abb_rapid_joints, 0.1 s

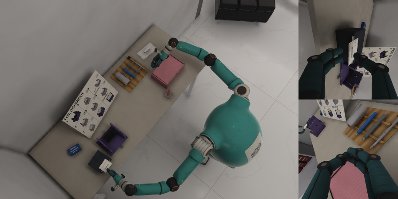R joints 110 41 -45 45 -71 74 -108, 722 -27 149, 15 76 -63, 72 -52 -46, 0, tips 0 -4 145, 12 6 146, -12 4 147. L joints 13 64 62 71 -95 70 -40, 451 757 87, 85 3 -53, 53 3 85, 25, tips 0 21 145, 12 -21 146, -12 -21 146. Torso joints 341. Base. Camera 128 660 1981, 23 -24 -94, -76 -65 -2
T_ROB_R: MoveAbsJ [110.0,40.6,-45.5,45.5,-71.3,74.3,-107.8], vmax, fine, tool0;
T_ROB_R: g_MoveTo 0.0;
T_ROB_R: Set_thumb [0.0,-4.0,145.1];
T_ROB_R: Set_index [11.5,6.3,145.9];
T_ROB_R: Set_middle [-11.5,4.0,146.9];
T_ROB_L: MoveAbsJ [13.5,64.3,61.9,70.9,-95.4,70.2,-39.7], vmax, fine, tool0;
T_ROB_L: g_MoveTo 24.5;
T_ROB_L: Set_thumb [0.0,20.9,144.9];
T_ROB_L: Set_index [11.5,-20.9,145.9];
T_ROB_L: Set_middle [-11.5,-20.5,146.2];
Set_torso [340.9];
Set_base [0.0,0.0,0.0];

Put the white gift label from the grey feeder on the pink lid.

T_ROB_R: Set_thumb [0.0,-2.2,144.4];
T_ROB_R: Set_index [11.5,5.7,145.4];
T_ROB_R: Set_middle [-11.5,1.2,146.0];
T_ROB_L: MoveAbsJ [16.0,65.4,58.8,68.1,-95.8,68.5,-40.6], vmax, fine, tool0;
T_ROB_L: g_MoveTo 17.5;
T_ROB_L: Set_thumb [0.0,17.4,145.4];
T_ROB_L: Set_index [11.5,-17.0,146.4];
T_ROB_L: Set_middle [-11.5,-14.8,146.7];
